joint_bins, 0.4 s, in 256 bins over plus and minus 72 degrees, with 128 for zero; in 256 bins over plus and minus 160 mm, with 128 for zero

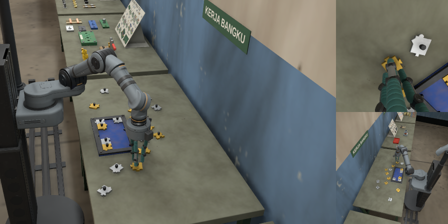R joints -11 68 48 76 -18 66 11, 461 -341 40, 0 1 -100, -100 -8 0, 29. Torso joints 759. Base. Camera 218 -1612 1074, 24 82 -52, 97 -24 6

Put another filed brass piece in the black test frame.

127 129 128 129 128 127 129 58 128 128 128 128
